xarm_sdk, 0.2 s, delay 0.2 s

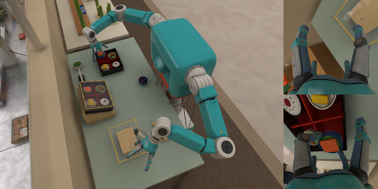R 454 -419 81, -18 -5 -98, 55 -83 -6, 61, tips 0 -37 123, 78 0 121, 0 37 123, -75 0 122. L 414 466 154, 57 16 -81, 5 -99 -16, 126, tips 0 73 123, 73 0 123, 0 -73 123, -73 0 123. Base. Camera 482 773 1107, -16 -56 -81, -95 32 -3
right.set_servo_cartesian([453.7, -418.6, 81.4, -176.7, 10.3, 33.8])
right.set_gripper_position(408)
right.move_thumb(0.0, -37.1, 123.1)
right.move_index(77.8, 0.0, 121.2)
right.move_middle(0.0, 36.8, 123.0)
right.move_ring(-75.5, 0.0, 122.1)
left.set_servo_cartesian([414.0, 466.3, 154.2, -169.0, -34.6, -3.2])
left.set_gripper_position(850)
left.move_thumb(0.0, 72.7, 123.1)
left.move_index(72.8, 0.0, 123.1)
left.move_middle(0.0, -72.8, 123.1)
left.move_ring(-72.8, 0.0, 123.1)
base.move(0.0, 0.0, 0.0)

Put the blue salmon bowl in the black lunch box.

right.set_servo_cartesian([453.6, -419.2, 44.7, -176.7, 10.3, 33.9])
right.set_gripper_position(309)
right.move_thumb(0.0, -27.0, 120.9)
right.move_index(78.2, 0.0, 121.1)
right.move_middle(0.0, 23.0, 119.4)
right.move_ring(-75.2, 0.0, 122.2)
left.set_servo_cartesian([413.9, 466.3, 154.2, -169.0, -34.6, -3.2])
base.move(0.1, 0.0, 0.0)
